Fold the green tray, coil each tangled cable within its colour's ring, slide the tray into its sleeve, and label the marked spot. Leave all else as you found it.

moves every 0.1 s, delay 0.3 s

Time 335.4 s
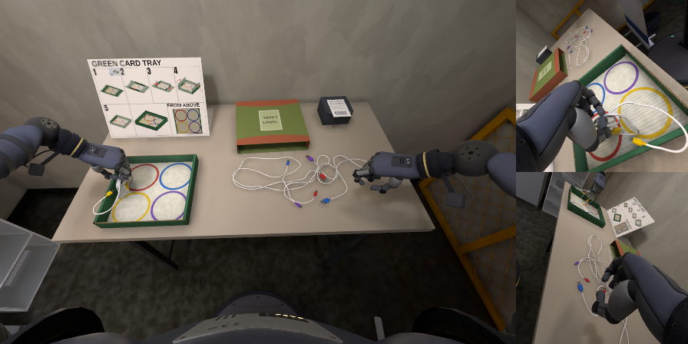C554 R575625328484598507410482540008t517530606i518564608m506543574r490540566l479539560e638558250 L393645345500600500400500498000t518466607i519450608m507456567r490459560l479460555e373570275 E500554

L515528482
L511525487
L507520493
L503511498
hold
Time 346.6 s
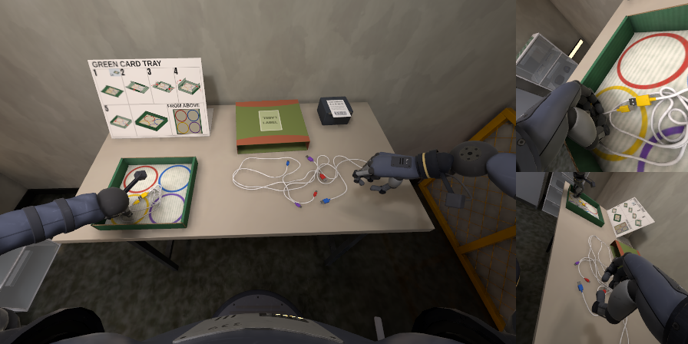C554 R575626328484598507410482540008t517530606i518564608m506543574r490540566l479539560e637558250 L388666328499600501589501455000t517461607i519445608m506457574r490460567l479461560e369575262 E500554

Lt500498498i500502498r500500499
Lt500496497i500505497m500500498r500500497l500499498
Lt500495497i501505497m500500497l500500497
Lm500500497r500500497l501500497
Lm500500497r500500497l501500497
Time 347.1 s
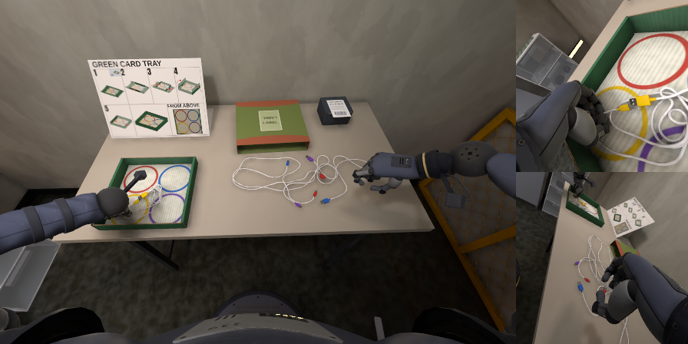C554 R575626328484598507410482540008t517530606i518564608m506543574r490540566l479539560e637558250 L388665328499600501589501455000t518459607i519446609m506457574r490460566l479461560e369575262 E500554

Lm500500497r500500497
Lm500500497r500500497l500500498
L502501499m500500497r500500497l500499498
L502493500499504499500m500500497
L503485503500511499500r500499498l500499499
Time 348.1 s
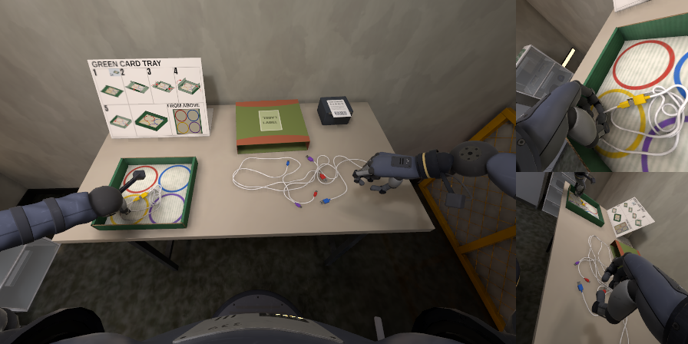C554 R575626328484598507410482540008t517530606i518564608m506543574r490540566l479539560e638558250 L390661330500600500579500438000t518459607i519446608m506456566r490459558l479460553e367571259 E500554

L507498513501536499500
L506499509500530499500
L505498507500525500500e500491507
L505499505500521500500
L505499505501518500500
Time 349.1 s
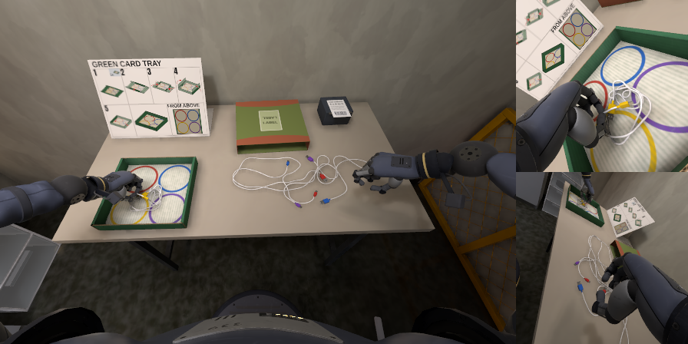C554 R575626328484598507410482540008t517530606i518564608m506543574r490540566l479539560e638558250 L397658342500600500469500405000t518459607i519446608m506456565r490458558l479459552e365562261 E500554

L505500502500514500500
L507500502500516500500
L508499503500519500500
L510499504500524500500
L511499504500530500500
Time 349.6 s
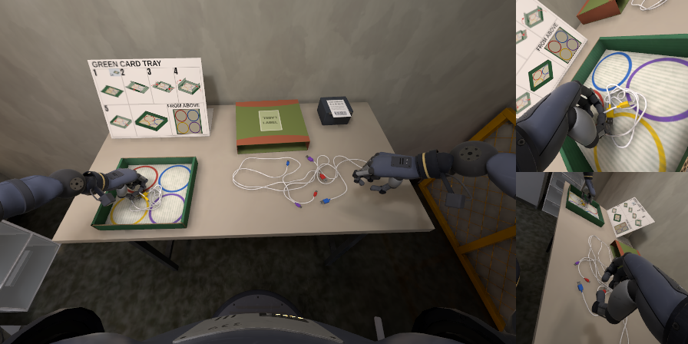C554 R575626328484598507410482540008t517530606i518564608m506543574r490540566l479539560e638558250 L399659343500600500448500415000t518459607i519446608m506456565r490458558l479459552e366563264 E500554

L514500503500538500500
L516501501500543500500e515513526
L516503498500543500500e517510528
L513504496500538500500e517510526
L507503496500524500500
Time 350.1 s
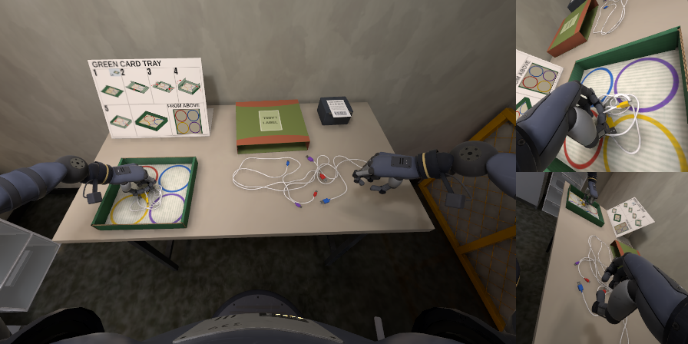C554 R575626328484598507410482540008t517530606i518564608m506543574r490540566l479539560e638558250 L405658345500600500411500455000t518459607i519446608m506456565r490458558l479459552e372570272 E500554

L502501498
hold
hold
hold
hold
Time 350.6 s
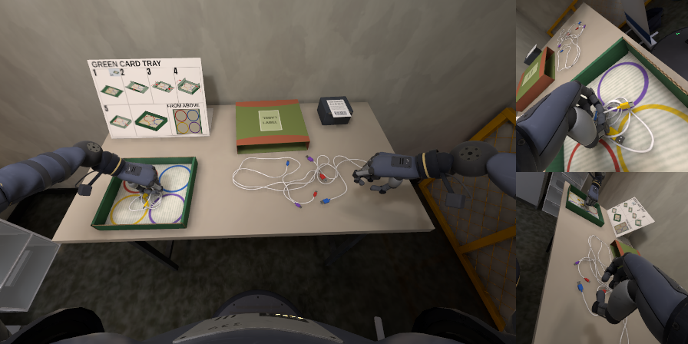C554 R575626328484598507410482540008t517530606i518564608m506543574r490540566l479539560e637558250 L410660344500600500400500498000t518459607i519446608m506456565r490458558l479459552e376573279 E500554

hold
Lt500498498i500503498m500500501r500500501
Lt499504499i499497499m500501504r500501502l500500503
Lt499510501i498491500m500500506r500501506l500501503
Lt500511500i499489500r500501504l501502506
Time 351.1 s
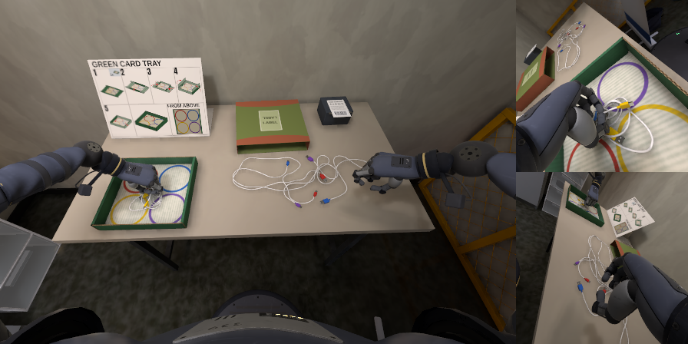C554 R575626328484598507410482540008t517530606i518564608m506543574r490540566l479539560e637558250 L410660344500600500400500498000t518459607i519446608m506456565r490458558l479459552e376573279 E500554

Li499492500m500499504l501501505
Lr500500502
Lm500500502r500500502
Lr500500502l500500501
Lm500500501r500500502
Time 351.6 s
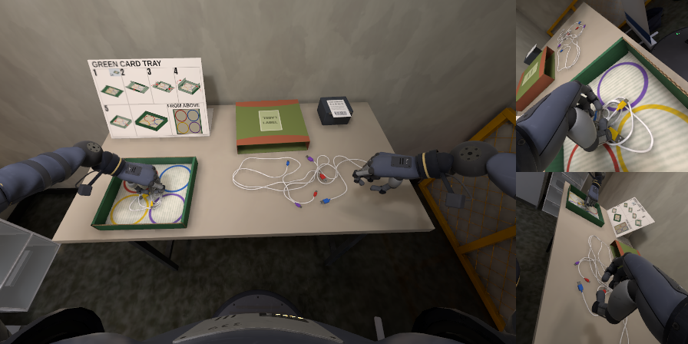C554 R575626328484598507410482540008t517530606i518564608m506543574r490540566l479539560e638558250 L410660344500600500400500497010t518471607i518435608m506456572r490460563l479461559e376573279 E500554

Lm500501501
hold
hold
hold
L500490500500506500500t500496500i501504500
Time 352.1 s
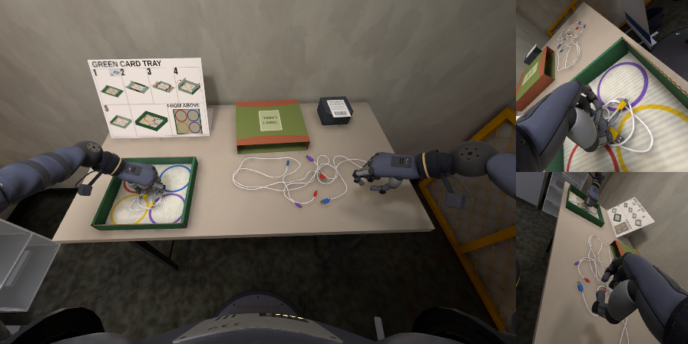C554 R575626328484598507410482540008t517530606i518564608m506543574r490540566l479539560e638558250 L410660344500600500400500497011t518471607i517435608m506456573r490460566l479461560e376573279 E500554

L500482502500513500500t500497499i500502499r500500499l500500499
L501485507500527500500t500497500i500503500r501500500
L502495511500540500500t500500499r501500500
L503500515500547500500t500498499i500503499m500500497r500500498l501500498e543506548
L503501516499548501500t500501500i500501500m500500501r499500500l501500500e550503548
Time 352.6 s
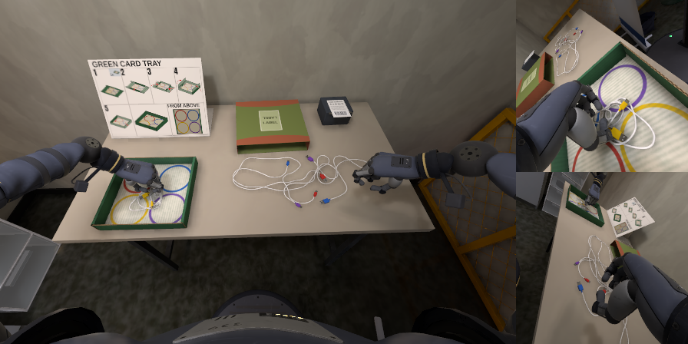C554 R575626328484598507410482540008t517530606i518564608m506543574r490540566l479539560e638558250 L410656344500600500400500506007t518469606i518437608m506457574r490460566l478461560e377572280 E500554

L502499515500548501500t500498500i500503499m500500499r499500499l500500499e551503544
L502499513500547501500t500501500i500500501m500500502r500500501l500500501e550503536
L501499512500543501500t500500501r500500501l500500501
L501500510500535501500
L501500506499521501500
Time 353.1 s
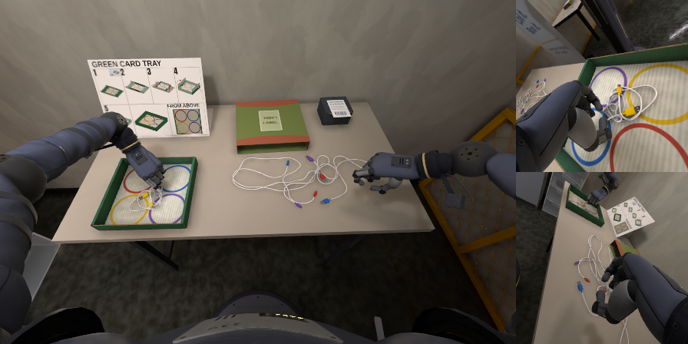C554 R575626328484598507410482540008t517530606i518564608m506543574r490540566l479539560e638558249 L411655351500600501435500576004t518468606i518439607m506457573r490460565l479461558e398575301 E500554

L500500502
L499500500500501500500
hold
L501501500500498500500t500504500i500496500
L507501500500488500500t499509500i499491500
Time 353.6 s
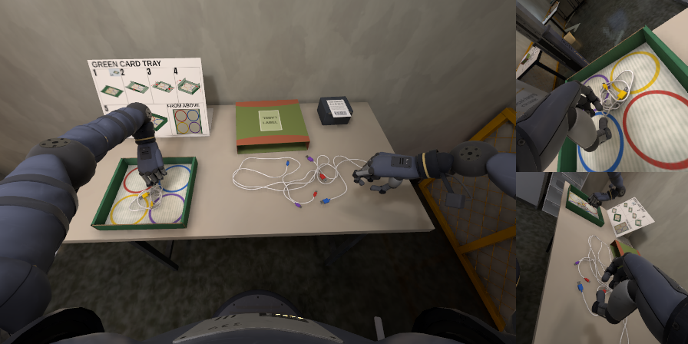C554 R575626328484598507410482540008t517530606i518564608m506543574r490540566l479539560e637558250 L411654355500600500481500598004t518468607i518439608m506457574r490460566l479461559e413575310 E500554

L513502499500477500500
L517506497500469500500
L518511495500467500500
L513520494500475500500e486508489
L505526493501486499500
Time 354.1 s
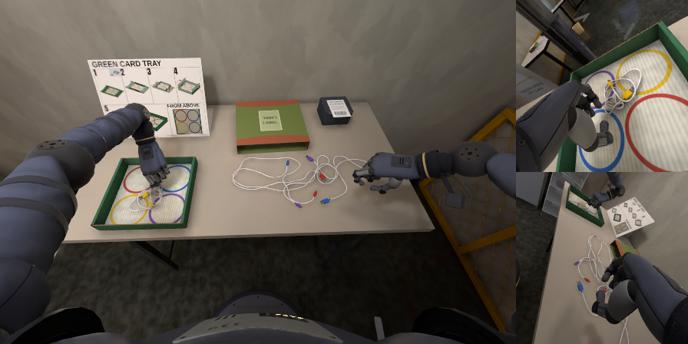C554 R575626328484598507410482540008t517530606i518564608m506543574r490540566l479539560e637558250 L414655355500600500459500591017t517476607i517431608m506457574r490460566l479461559e409577308 E500554

L496522491500494499500
L488511488500498500500
L484504486
L482501484
L482500484
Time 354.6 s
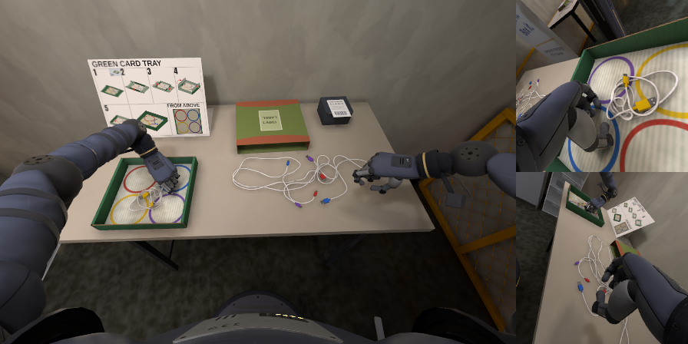C554 R575625328484598507410482540008t517530606i518564608m506543574r490540566l479539560e637558250 L418664351500600500433500574018t517476607i517430608m506457574r490460566l479461559e405581304 E500554

L482500484
L483500484
L484500485
L491497491
L498492498i499499500
